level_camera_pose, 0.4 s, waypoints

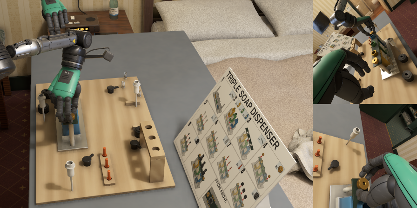R -216 772 1055, 0 100 0, -30 0 -95, 25, tips 14 27 124, 24 66 125, 6 68 126, -10 42 57, -22 41 51. L -323 699 1416, 18 95 -24, -35 30 89, 28, tips 15 -25 124, 24 -68 125, 7 -68 125, -10 -40 66, -21 -39 60. Base. Camera 902, 2 56 82, 100 -4 0
R446693514500600500470500405025t500500500i500500500m500500500r500500500l500500500 L419675604518595476465530589028t500500500i500500500m500500500r500500500l500500500 B500500500

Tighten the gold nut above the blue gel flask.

R446692514500600500517500402028t501499500i500501500m501500500r500499507l501499505
